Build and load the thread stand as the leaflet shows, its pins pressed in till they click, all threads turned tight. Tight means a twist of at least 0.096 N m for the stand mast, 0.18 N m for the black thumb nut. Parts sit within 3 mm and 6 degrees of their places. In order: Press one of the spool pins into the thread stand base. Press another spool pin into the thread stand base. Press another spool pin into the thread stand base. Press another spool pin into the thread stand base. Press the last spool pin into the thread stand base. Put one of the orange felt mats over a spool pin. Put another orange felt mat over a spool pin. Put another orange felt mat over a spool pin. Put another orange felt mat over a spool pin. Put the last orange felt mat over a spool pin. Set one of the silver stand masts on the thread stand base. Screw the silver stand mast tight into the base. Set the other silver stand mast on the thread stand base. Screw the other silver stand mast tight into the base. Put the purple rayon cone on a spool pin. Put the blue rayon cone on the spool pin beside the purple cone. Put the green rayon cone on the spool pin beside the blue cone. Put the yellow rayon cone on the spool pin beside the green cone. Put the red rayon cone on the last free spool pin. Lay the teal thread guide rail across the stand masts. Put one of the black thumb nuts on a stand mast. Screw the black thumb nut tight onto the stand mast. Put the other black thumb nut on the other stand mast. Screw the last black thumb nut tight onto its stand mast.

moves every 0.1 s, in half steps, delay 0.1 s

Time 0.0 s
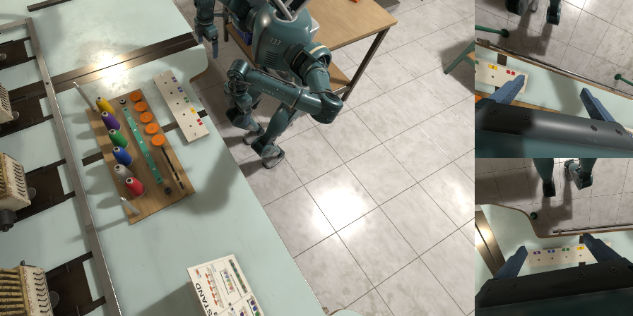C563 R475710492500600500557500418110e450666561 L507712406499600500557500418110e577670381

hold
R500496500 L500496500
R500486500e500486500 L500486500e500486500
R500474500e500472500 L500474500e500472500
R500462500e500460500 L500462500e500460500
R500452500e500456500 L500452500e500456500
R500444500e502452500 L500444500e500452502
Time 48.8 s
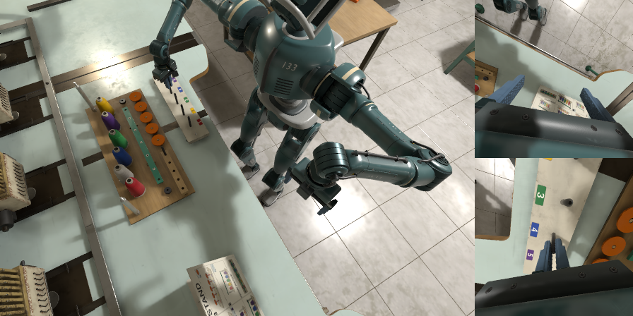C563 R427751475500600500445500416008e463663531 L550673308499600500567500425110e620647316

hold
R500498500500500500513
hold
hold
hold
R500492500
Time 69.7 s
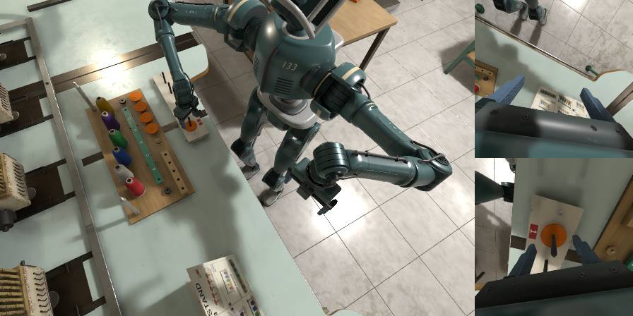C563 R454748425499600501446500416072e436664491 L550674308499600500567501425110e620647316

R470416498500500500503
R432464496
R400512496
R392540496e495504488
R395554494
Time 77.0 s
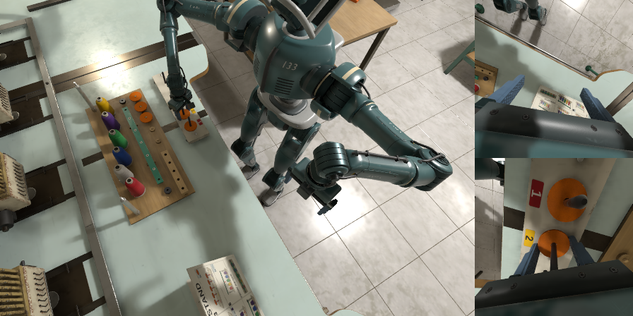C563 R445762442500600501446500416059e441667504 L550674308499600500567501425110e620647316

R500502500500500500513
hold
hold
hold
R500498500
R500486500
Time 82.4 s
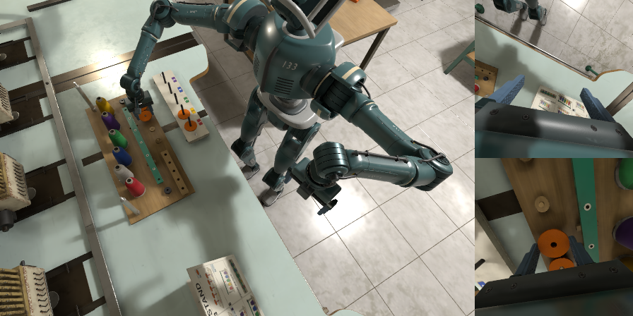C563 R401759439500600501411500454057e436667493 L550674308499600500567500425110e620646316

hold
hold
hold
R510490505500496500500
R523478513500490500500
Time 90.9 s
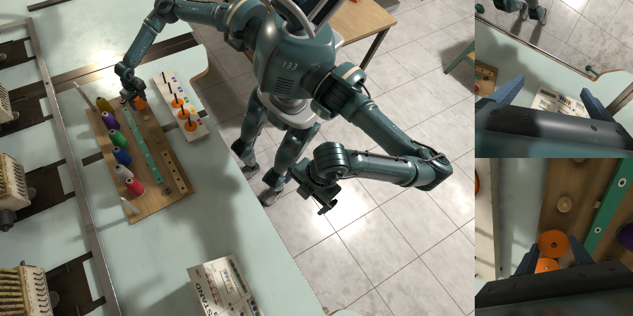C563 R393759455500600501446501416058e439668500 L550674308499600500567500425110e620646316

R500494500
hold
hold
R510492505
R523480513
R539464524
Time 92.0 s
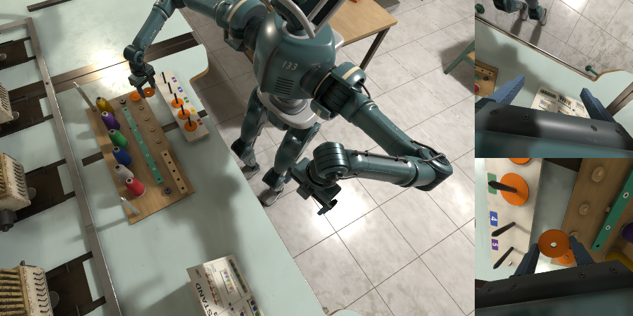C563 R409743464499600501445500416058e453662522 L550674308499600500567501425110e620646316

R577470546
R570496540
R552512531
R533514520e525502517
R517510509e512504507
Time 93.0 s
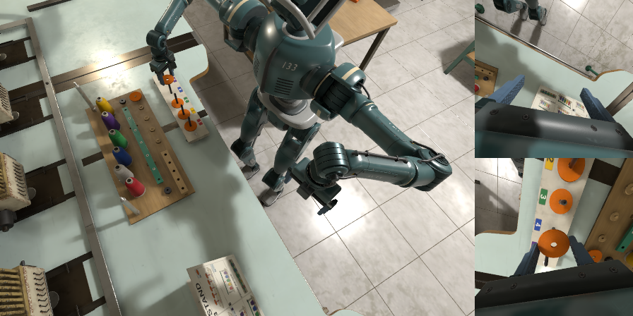C563 R427739475500600501445500416058e466661534 L550674308499600500567501425110e620647316

R500526502502500500500
R500534502
R500536500
R500546500
R500558500
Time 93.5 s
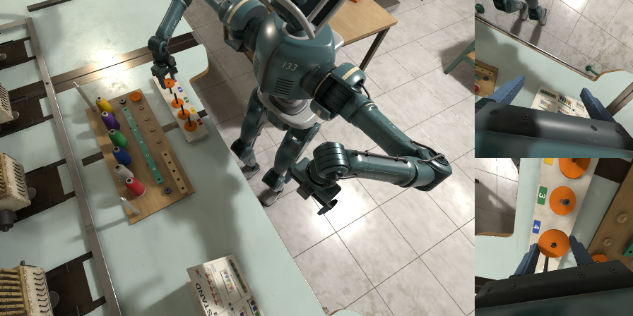C563 R428748475500600502445501416058e463661532 L550674308499600500567500425110e620647316

R500564500
R500562500
R502546500
R500530500
R500514500
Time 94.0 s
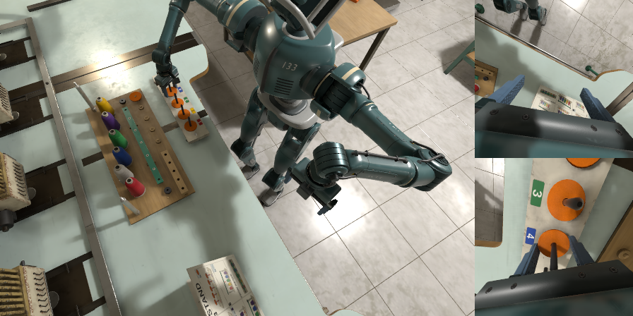C563 R428761475500600502446501416058e458663527 L550674308499600500567500425110e620647316

hold
hold
R500502500500500500513
hold
hold
hold
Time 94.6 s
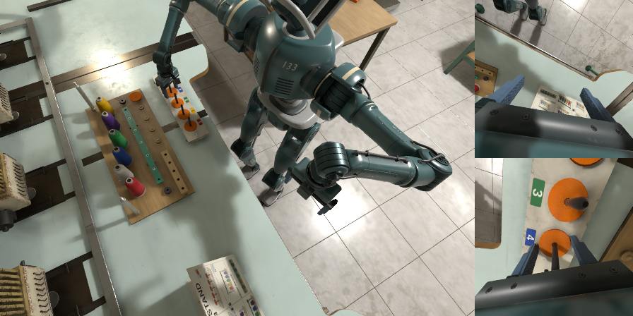C563 R428762475500600501446501416071e458663527 L550674309499600500567501425110e620647316

R500492500
R500478500
R498454500
R500428500
R498408500
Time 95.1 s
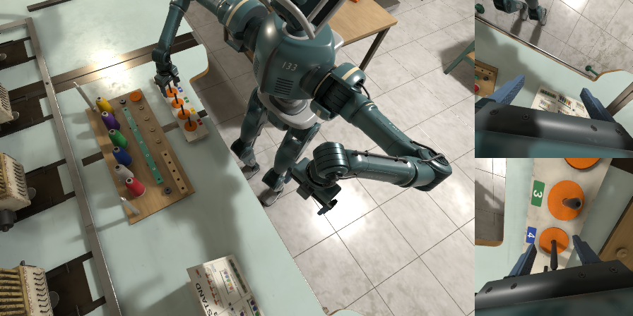C563 R428757475500600501445501416071e460662529 L550674308499600500567500425110e620647316

R496396500e536500526 Le500500498
R472416496500500500503
R431462490
R403512489
R393540488
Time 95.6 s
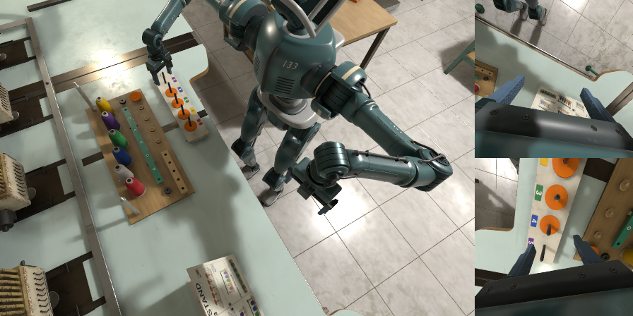C563 R418738474500600501445501416074e460661529 L551674309499600500567501425110e620647316

R397554490
R399558490
R405554489
R413550491
R432540494
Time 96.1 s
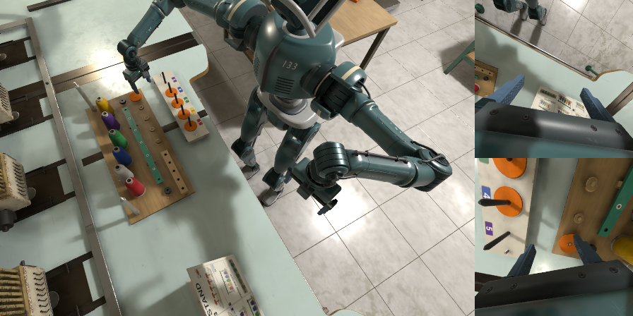C563 R393751471500600501445501416074e444664510 L550674308499600500567500425110e620647316

R452530495
R472518498
R488508499
hold
hold
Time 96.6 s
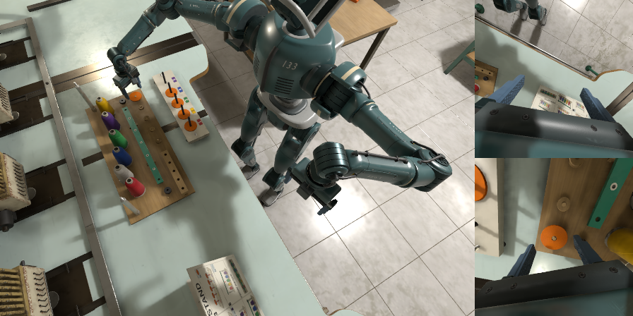C563 R384756470500600502445501416074e441667503 L550674308499600500567500425110e620647316

hold
R500514502
R500530502
R500538500
R500534500
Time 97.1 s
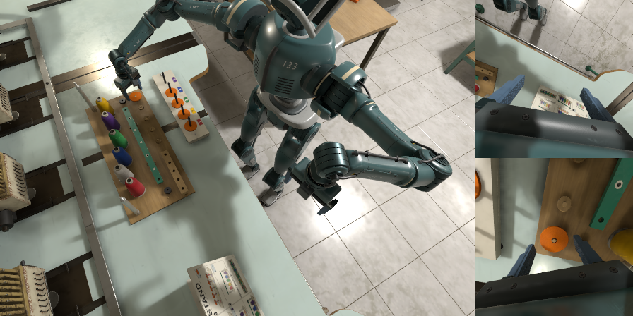C563 R384761470500600502446501416074e440668501 L550674308499600500567500425110e620647316

R500520500
R500508500
hold
R500500500500500500497
R500500500500500500496
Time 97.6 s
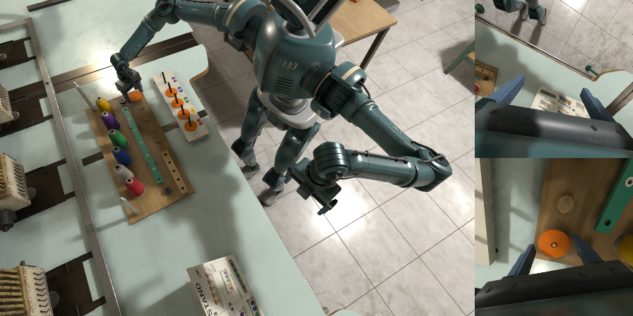C563 R384764470500600502446501416071e440670500 L550674308499600500567500425110e620647316

R500500500500500500497
hold
R500500500500500500497
hold
R500500500500500500497
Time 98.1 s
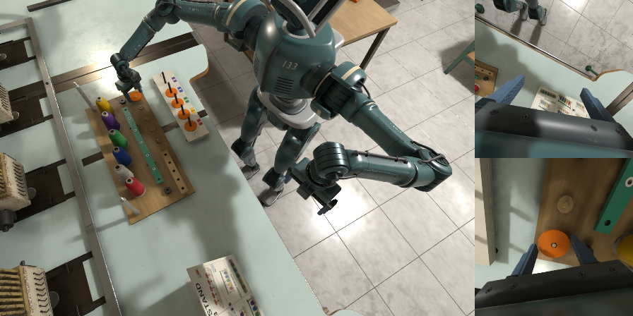C563 R384764470500600502446501416065e440670500 L550674308499600500567500425110e620647316

hold
R500500500500500500497
hold
R500500500500500500497
hold
R500498500
R500488500
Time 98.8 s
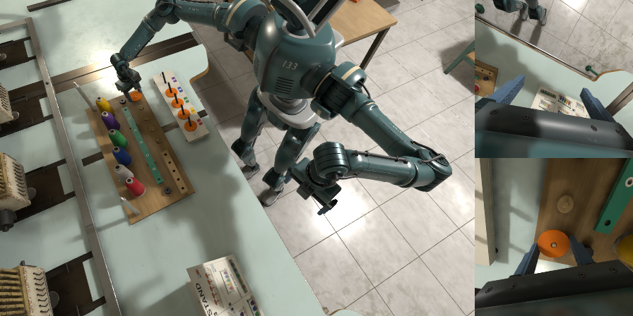C563 R384764470500600502446501416059e440670500 L550674308499600500567500425110e620647316

R500476500
R500472500
R500476500
R500486500
R500494500
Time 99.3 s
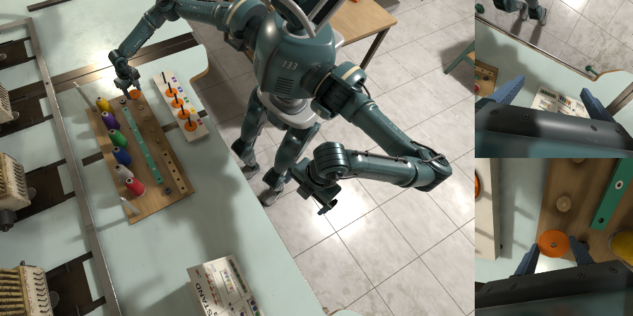C563 R384758471500600502445501416059e440667503 L550674308499600500567501425110e620647316

hold
hold
R510492505
R523480513
R539464524
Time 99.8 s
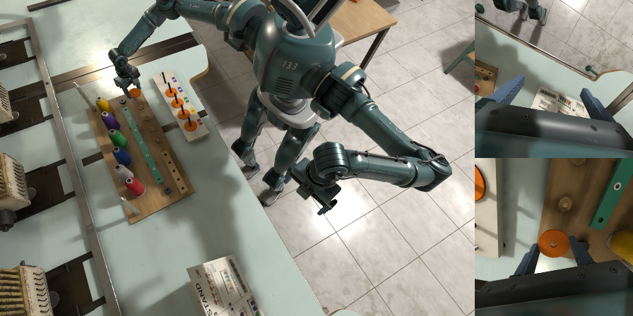C563 R386756472500600502445501416059e442666506 L550674308499600500567500425110e620647316

R552452533
R564440540
R573434544
R579434548
R581442549498500498500e582496571
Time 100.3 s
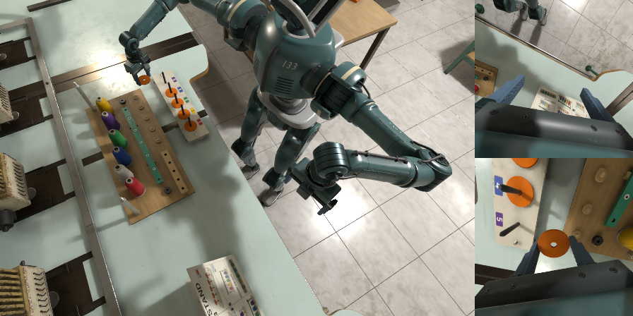C563 R402741482499600501445501416059e457661526 L550674308499600500567501425110e620647316

R577468548e578502560
R571496542e567504546
R552512531e548502529
R533514520
R517510509
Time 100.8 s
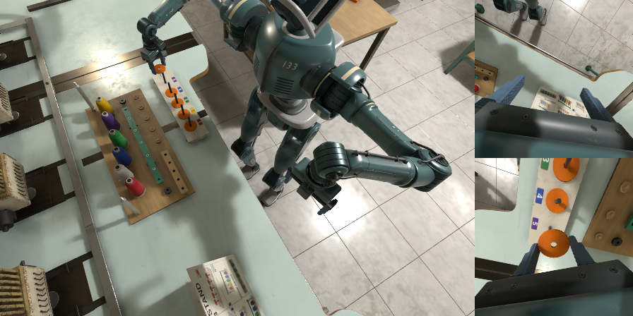C563 R418738491500600500445500416059e472662537 L550673309499600500567501425110e620647316

hold
hold
hold
R500514500502500500500
R500528502
R500536502
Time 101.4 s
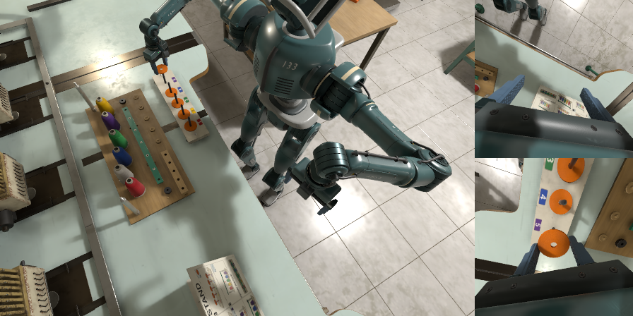C563 R419741491500600501446501416059e471661537 L550674308499600500567501425110e620647316

R500536502
R500546500
R500558498
R500564500
R500562500
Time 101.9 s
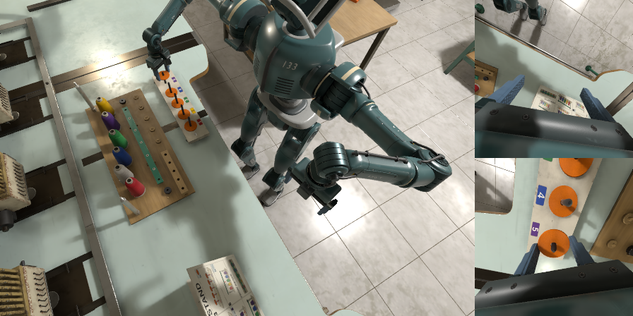C563 R419753491500600501445501416059e466661534 L550674308499600500567501425110e620647316

R500548500
R500530500
R500514500
hold
hold
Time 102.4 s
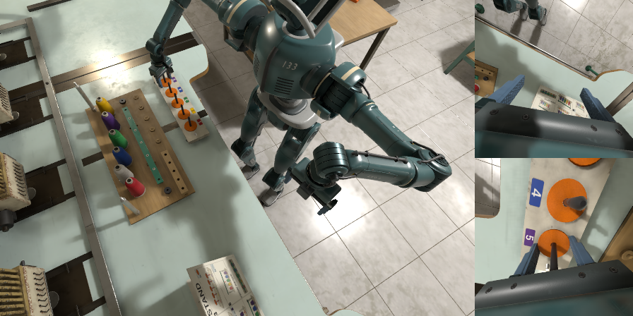C563 R419762492500600501445501416059e462662531 L550674308499600500567501425110e620647316

hold
R500500500500500500513
hold
hold
hold
R500494500
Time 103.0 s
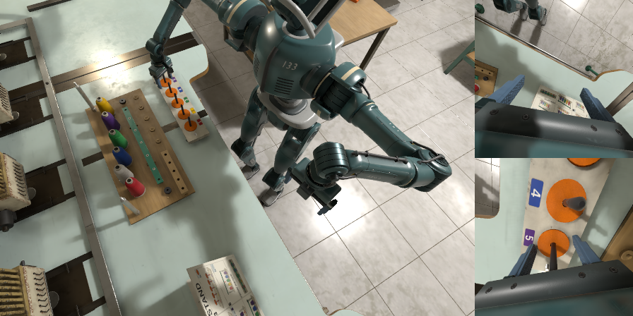C563 R419762492500600501446501416072e462662531 L550674308499600500567501425110e620647316

R500480500
R498456500
R500434500e535502522
R500422500
R500420500
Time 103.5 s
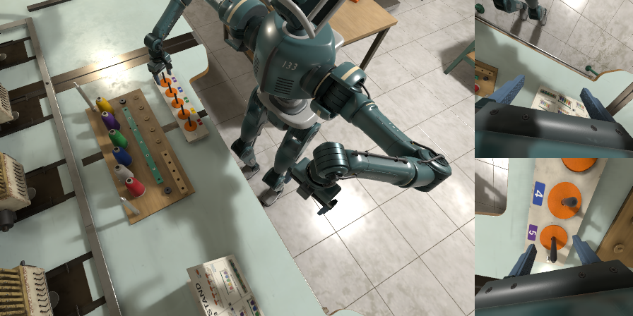C563 R419752492500600501445501416072e469662535 L550674308499600500567500425110e620647316

R500430500
R500450500
R500470500
hold
hold
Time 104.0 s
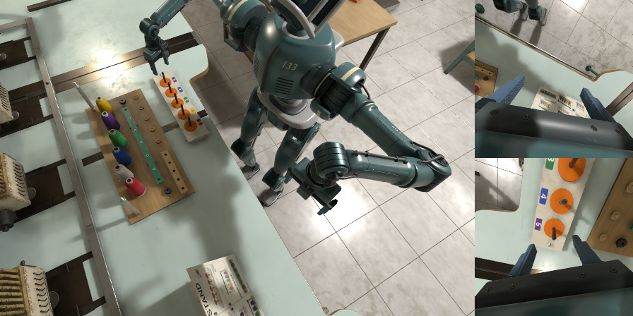C563 R419738492500600501445501416072e472661538 L550674308499600500567500425110e620647316

hold
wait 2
B500500506
B500500516
B500500528
B499500539
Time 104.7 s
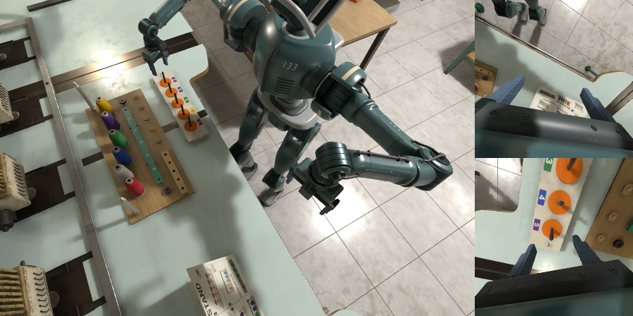C563 R417738488500600501448501415072e468661534 L554674308499600500569500427110e625647318

B499501550
B499501560
B500501567
B500501574
B500501578
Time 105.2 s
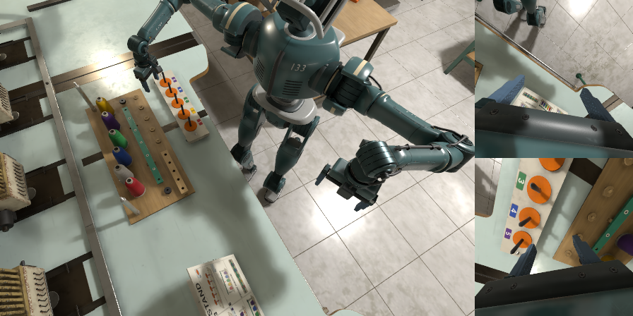C563 R410738458500600501466501406072e449661512 L580674310499600500582501443110e649647336

B499501581
B499501582
B499501583
B499501580
B499501575
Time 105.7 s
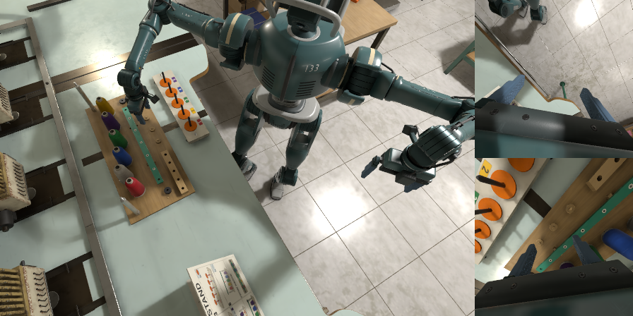C563 R411738414500600501495501400072e433661477 L616674322499600500595501469110e675647367

B500501569
B500500562
B500500554
B499501544
B499501534
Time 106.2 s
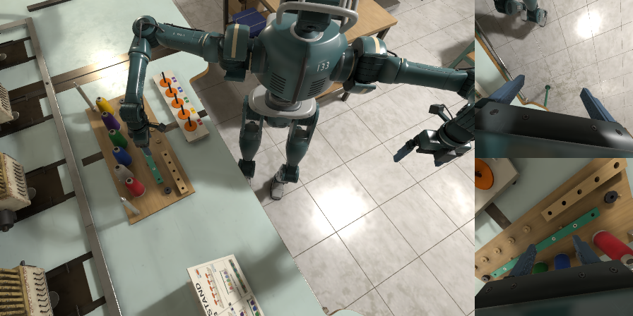C563 R420738381499600501518501402072e427661449 L641674338499600499600501491110e688647393

B500500522
hold
hold
hold
hold
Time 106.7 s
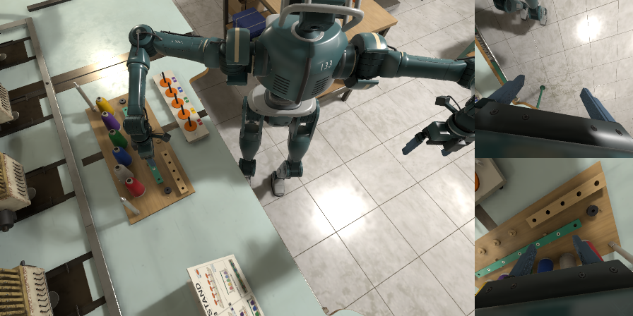C563 R423738374499600501523501403072e427661444 L646674342499600499600500497110e689647398

hold
hold
R495492490500504500497
R493482476500510500496
R488470459500518500497
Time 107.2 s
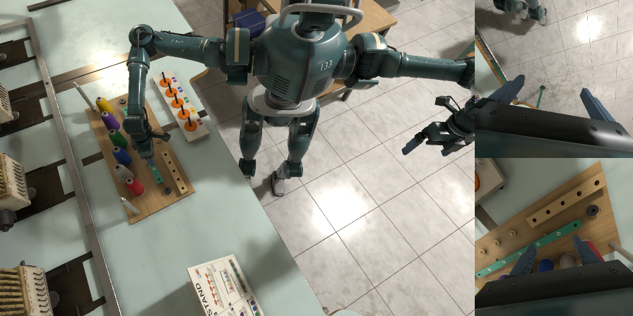C563 R422738373499600501522501402069e427661444 L646674342499600500600500497110e689647398

R483460447500526500500
R480450433500532500497
R476442425500534500500
R475438419500536500497
R475438419500538500500
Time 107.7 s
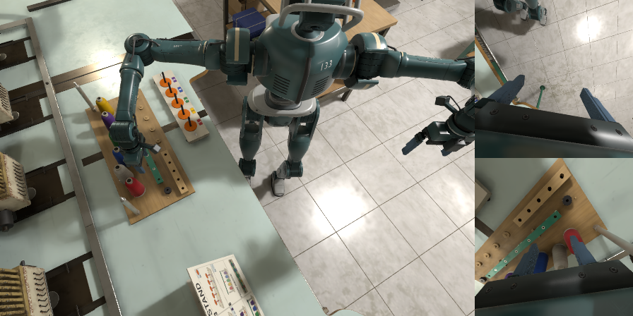C563 R417725357500600501495501400060e424661428 L646674342500600500600500497110e689647398

R475440419500538500497
R473444419500536500500
R473458419500536502497
R476478423498536502500
R478498431498532502497e520490425
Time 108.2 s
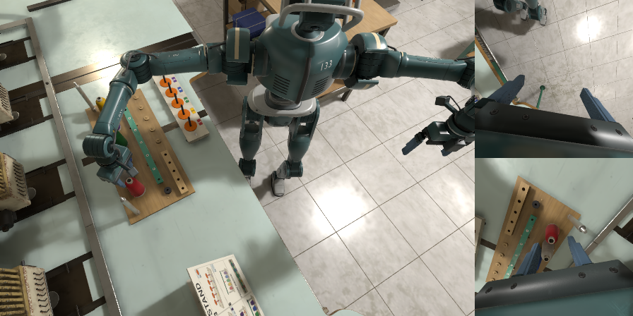C563 R411712336500600502463501407054e427659406 L646674342500600499600500497110e689647398

R481512441500526500500e522492433
R486514457500520500497
R490514473498514502500
R495508486498506502497
hold
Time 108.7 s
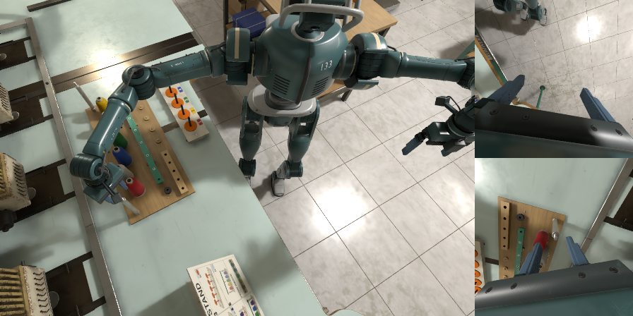C563 R407714324499600501445500416045e431658394 L646674342499600500600500497110e689647398

R500500500500500500497
R500500500
R500500500500500500497
hold
R500502500500500500496
